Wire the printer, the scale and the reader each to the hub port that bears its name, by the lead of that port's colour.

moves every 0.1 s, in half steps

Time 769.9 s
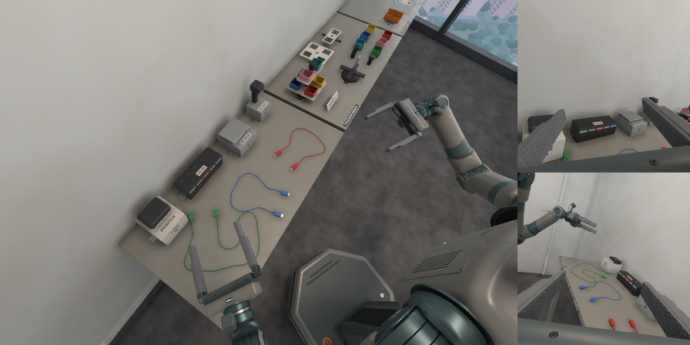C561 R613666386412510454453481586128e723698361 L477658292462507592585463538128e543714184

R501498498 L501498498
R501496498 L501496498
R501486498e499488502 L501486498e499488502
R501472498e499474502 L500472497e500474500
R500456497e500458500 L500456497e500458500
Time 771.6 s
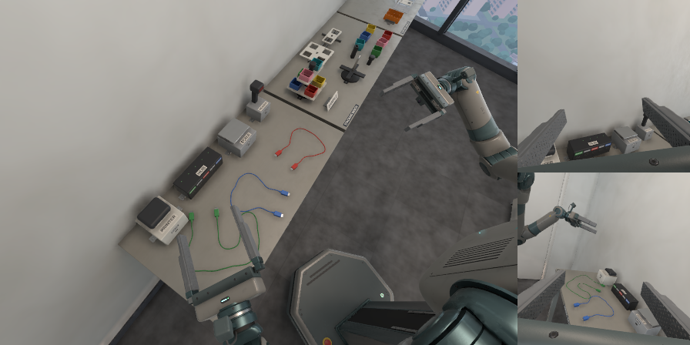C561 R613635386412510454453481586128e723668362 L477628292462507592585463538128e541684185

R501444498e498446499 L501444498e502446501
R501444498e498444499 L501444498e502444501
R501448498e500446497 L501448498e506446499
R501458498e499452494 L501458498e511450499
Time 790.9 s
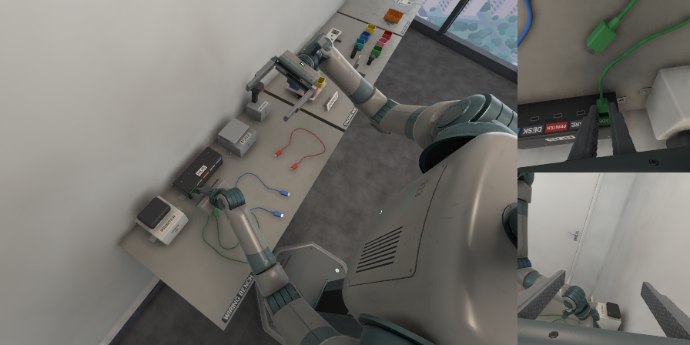C561 R510623375438510422422481560128e620655398 L446723349440570539446501416017e527684250

L498498499502500501500
L503498497500500500500
L504498495
hold
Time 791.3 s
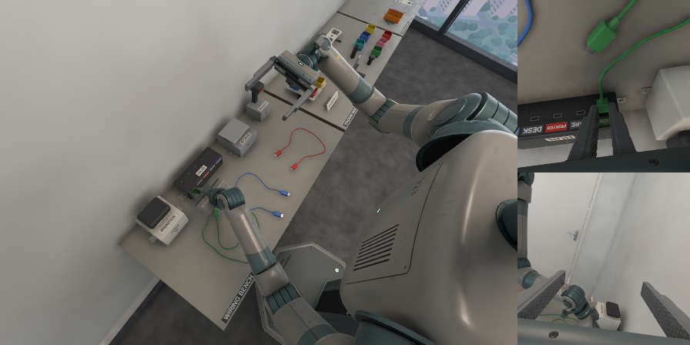C561 R509623376438510422422481560128e620655398 L446723349440570538446501416017e528685249

hold
hold
hold
hold
L504498495501500498513
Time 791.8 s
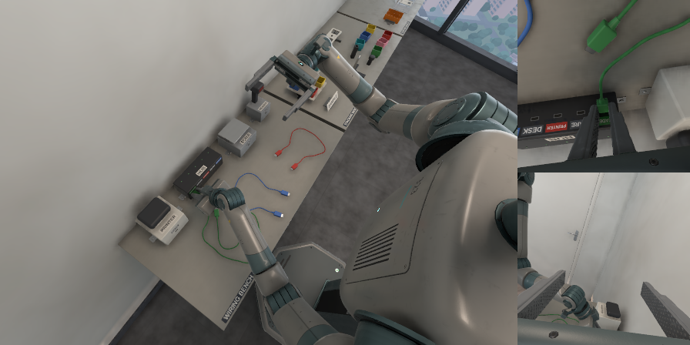C561 R510623376438510422422481560128e620655398 L446723349440570539446501416017e528685249

hold
hold
hold
hold
hold
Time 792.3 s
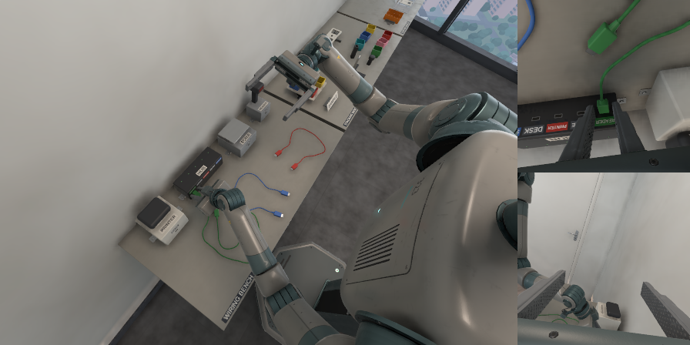C561 R510623376438510422422481560128e620655398 L446723349441571539446501416030e528685249

L507484495
L513470487
L516450477
L512434463
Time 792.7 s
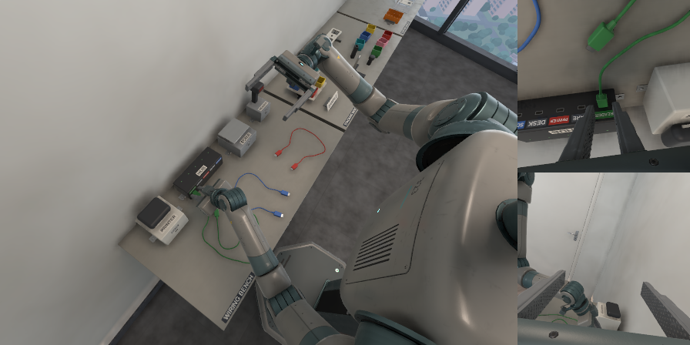C561 R510623376438510422422481560128e620655398 L448718347441571539446501416030e529685248

L501416446e493506474
L490400431e482506469
L479390420e470504467
L472386414499500502500e462502471
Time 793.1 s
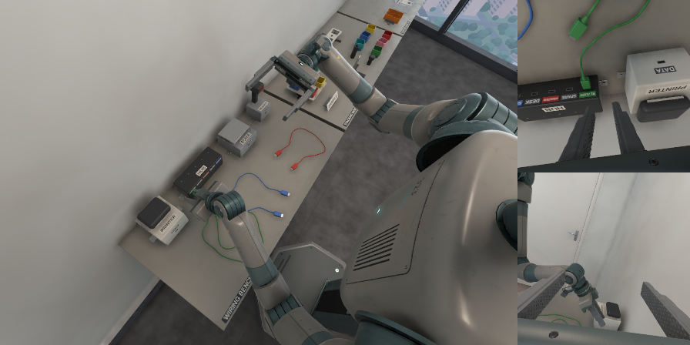C561 R510623376438510422422481560128e620655398 L446702336441571539446501416030e528686243

L465384411
L462386408
L459388406
L457390404
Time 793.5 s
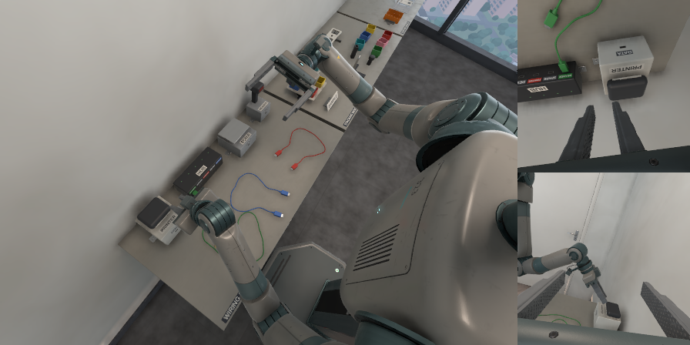C561 R510623376438510422422481560128e620655398 L440684322440570539446501416030e520686238

L456392403
L454398399
L452404398
L454412399
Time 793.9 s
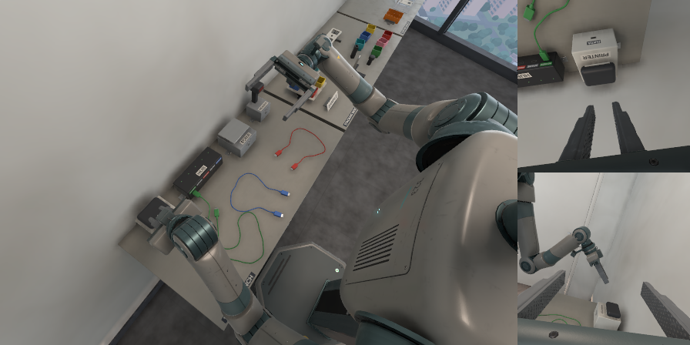C561 R510623376438510422422481560128e620655398 L433668306440570539446501416030e509684235

L459426406
L464442415
L473462433
L481476451
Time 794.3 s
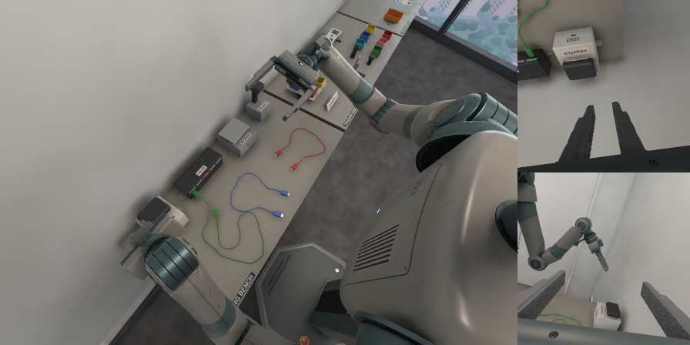C561 R510623376438510422422481560128e620655398 L427659293440570539446501416030e499681230

L490488471
L496494483
hold
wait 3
L501498498498500499500
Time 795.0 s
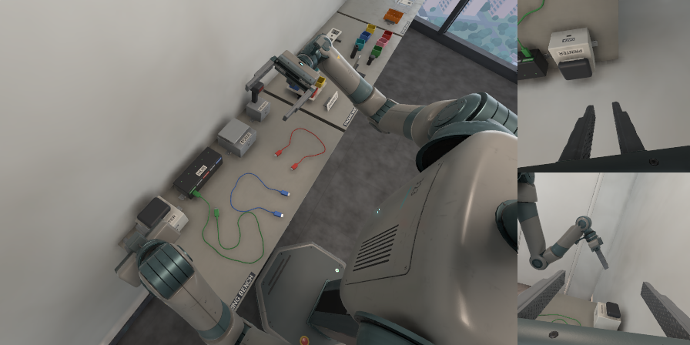C561 R510623376438510422422481560128e620655398 L426658291440570539446500416030e497681229

R498494493502500501500
R495492491503500503500e495494506
R490488487503498505500e495488512 L500500497
R487484484505498507500e496484515
